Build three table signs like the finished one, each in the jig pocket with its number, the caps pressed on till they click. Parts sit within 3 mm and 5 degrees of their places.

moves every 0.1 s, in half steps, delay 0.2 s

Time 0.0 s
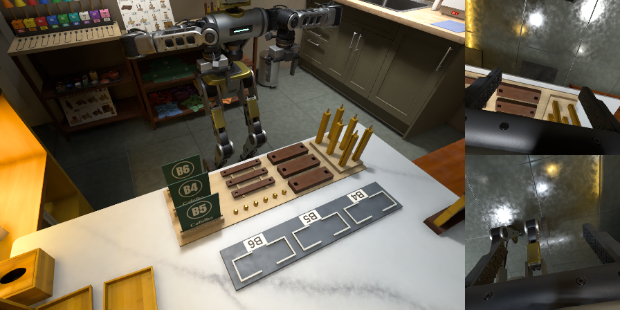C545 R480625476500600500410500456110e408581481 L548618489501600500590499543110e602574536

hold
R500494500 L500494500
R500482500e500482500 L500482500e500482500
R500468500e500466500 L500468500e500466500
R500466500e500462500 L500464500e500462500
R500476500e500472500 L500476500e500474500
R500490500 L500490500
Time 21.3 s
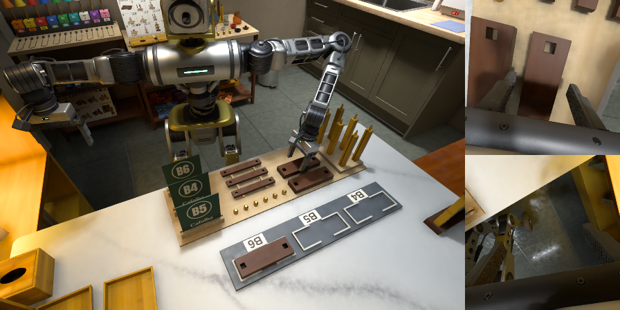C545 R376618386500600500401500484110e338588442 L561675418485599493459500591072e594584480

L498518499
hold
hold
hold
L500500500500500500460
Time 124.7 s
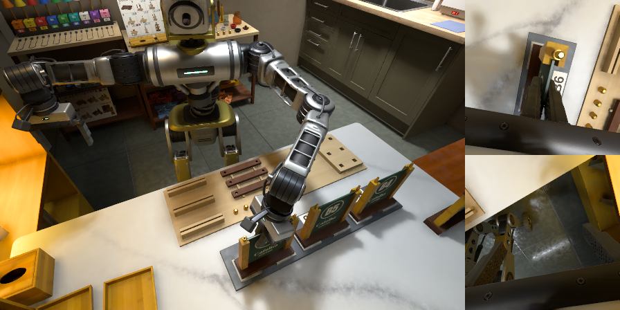C545 R376618386500600500401500484110e338588442 L515648324479597491460500591023e557595394

L500496500
L500484500
L500464500
L500436503
L501414506
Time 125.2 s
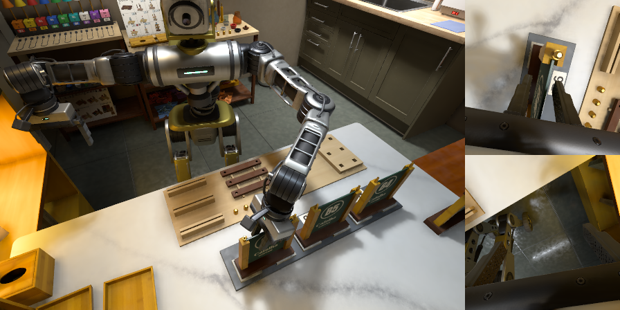C545 R376618386500600500401500484110e338588442 L515645324479597491459500591030e557594394

L499406510501500498500
L499416517
L497442529501500496500
L498476543501500496503
L497510560502500494500
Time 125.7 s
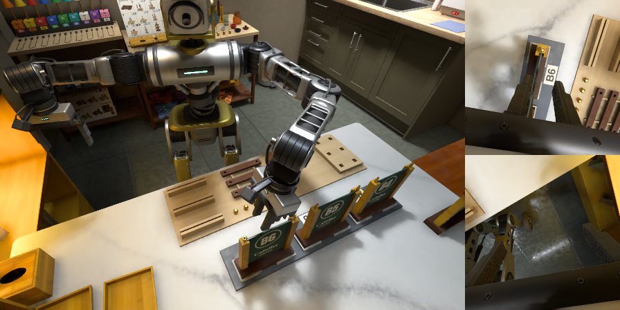C545 R376618386500600500401500484110e338588442 L514623327480598491459500591030e558584395

L495538574504500495500
L496558580505500494500
L496566580504500493500
L496570577504500493500
L496572577505500494504
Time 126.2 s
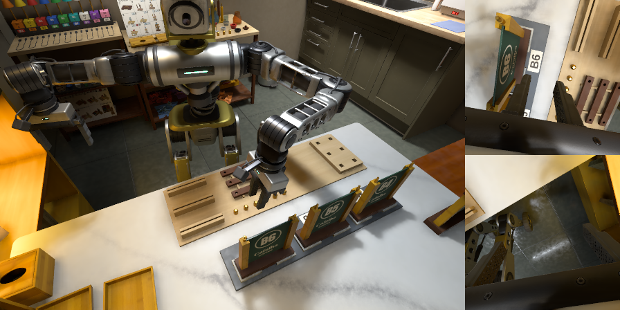C545 R376618386500600500401500484110e338588442 L513631346486599493459500591033e568586401

L496574577505500494500
L496572577504500493500
L496572577504500493500
L497572576504500493503
L497572576504500493500
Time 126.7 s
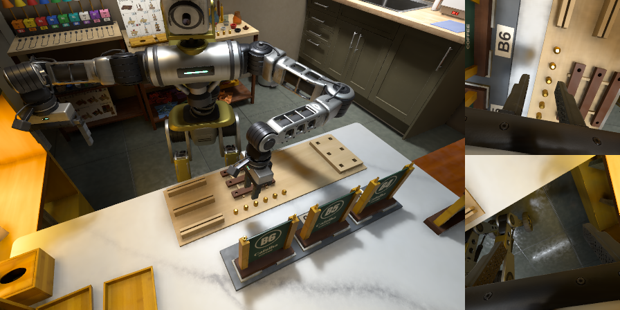C545 R376618386500600500401500484110e338588442 L512651367493600496459500591037e575595409

L497568573504500493500
L497558563502500494500
L497546550503500497500
L497532534503500497500
L497518519
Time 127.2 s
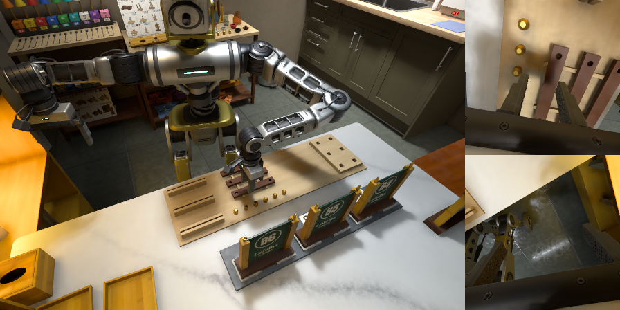C545 R376618386500600500401500484110e338588442 L511669386499600499459501591040e578604414

L499506507e500496497
hold
hold
hold
L500508500
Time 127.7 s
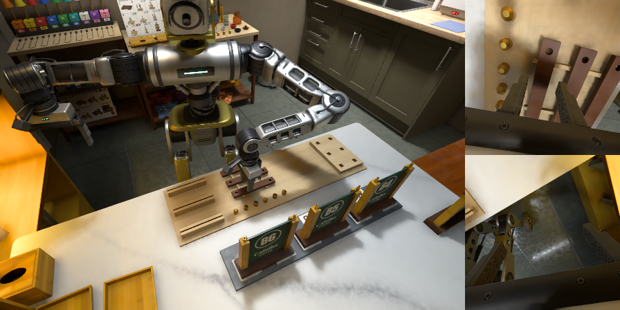C545 R376618386500600500401500484110e338588441 L511672390500600500459500591040e578605414

L500520500
L500532500
L500538503
L500532503
L500520500
L500508500
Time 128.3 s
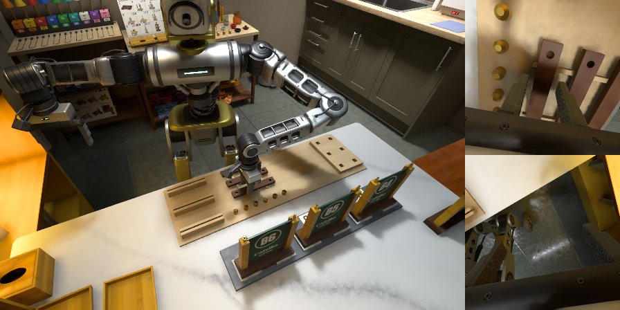C545 R376618386500600500401500484110e338588441 L511679390500600500459500591040e577608415

L500502500
hold
L500500500500500500460
hold
hold
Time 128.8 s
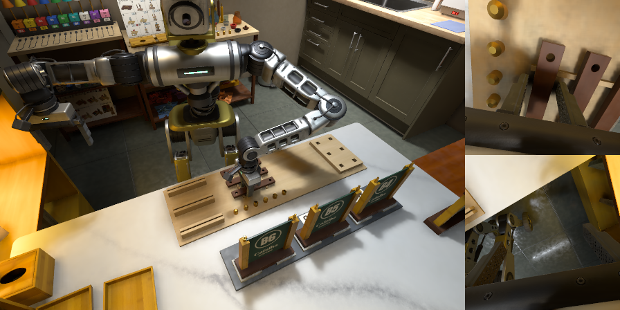C545 R376618386500600500401500484110e338588441 L511681390500600500459500591040e576609415

hold
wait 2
L500490500
L501478498
L502470486
L500464472
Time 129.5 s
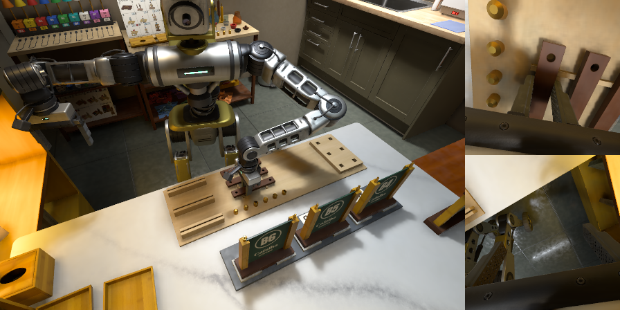C545 R376618386500600500401500484110e338588441 L511681390500600500459500591025e577609415

L501452452
L504438433
L503430424
L503426422
L504426420
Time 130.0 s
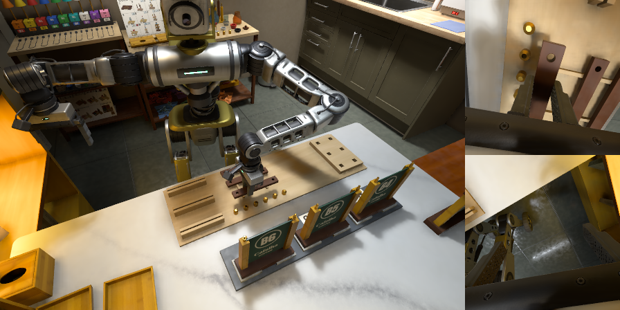C545 R376618386500600500401500484110e338588441 L511668380500600500459500591025e576603411

L504428420
L503428422500502500500
L503428422
L504428420
L504430420
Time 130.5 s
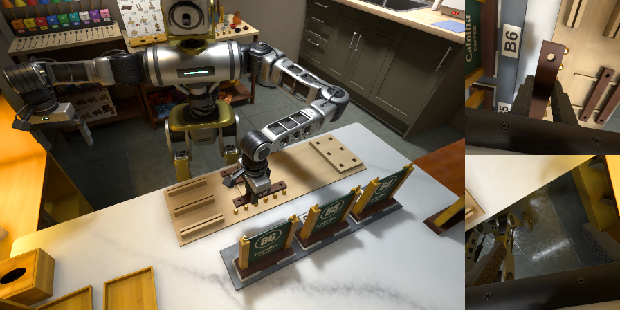C545 R376618386500600500401500484110e338588441 L513648358500600500460500591025e569594403

L504434417
L505442413
L505464416
L503488427
L504508451
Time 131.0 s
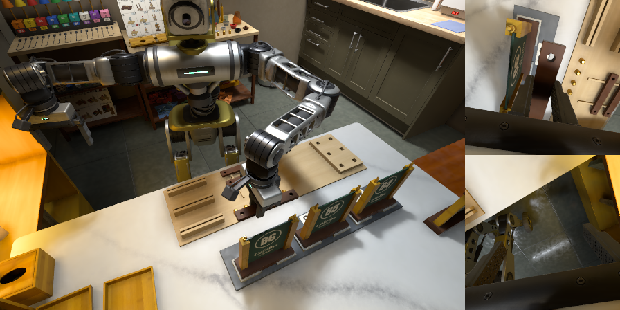C545 R376618386500600500401500484110e338588441 L514629335500600501460499592025e555584393

L502518476
L502516491
hold
hold
hold
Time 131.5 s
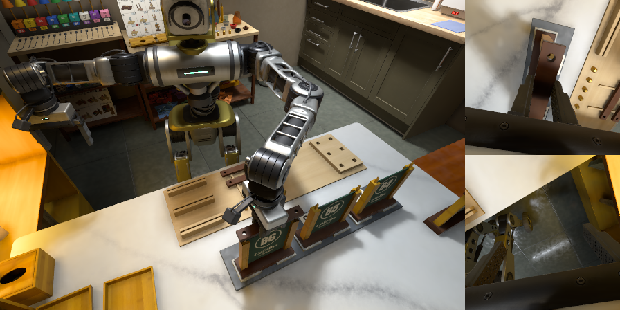C545 R376618386500600500401500484110e338588441 L514630324500600500460500592025e545583389

L502506501
L502510501
L500512500
L500512500
L500514500
